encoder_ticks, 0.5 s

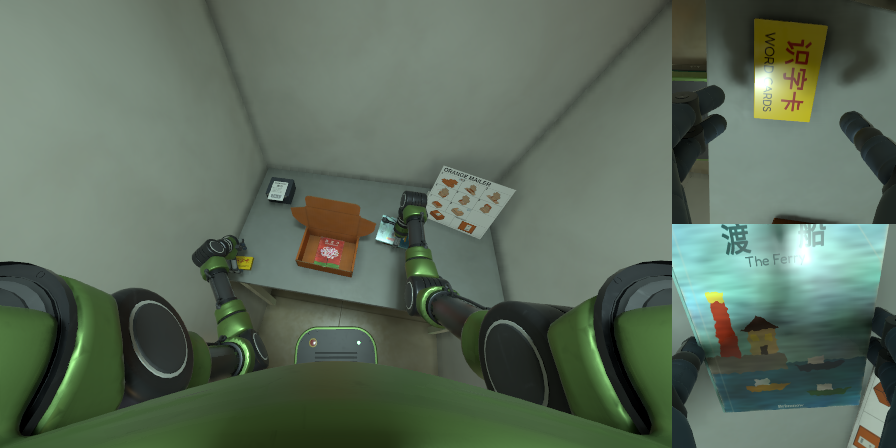R joints 6 16 71 5 -109 14, 564 -275 862, 29 -11 -95, 90 -32 31, 115, tips 0 -67 146, 12 65 147, -12 65 147. L joints 32 -5 93 27 -57 135, 446 402 847, 0 0 -100, 100 -6 0, 84, tips 0 51 146, 12 -50 147, -12 -51 147. Torso joints 755. Base. Head 0 60. Camera 100 0 1743, 50 0 -87, 0 -100 0
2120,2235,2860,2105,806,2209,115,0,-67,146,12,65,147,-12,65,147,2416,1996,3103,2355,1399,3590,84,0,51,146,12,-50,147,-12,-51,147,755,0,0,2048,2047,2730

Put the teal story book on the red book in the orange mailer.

2131,2172,2960,2200,809,2396,100,0,-53,149,12,54,149,-12,54,149,2417,1995,3104,2356,1398,3589,84,0,51,146,12,-50,147,-12,-50,147,755,0,0,2048,2047,2730
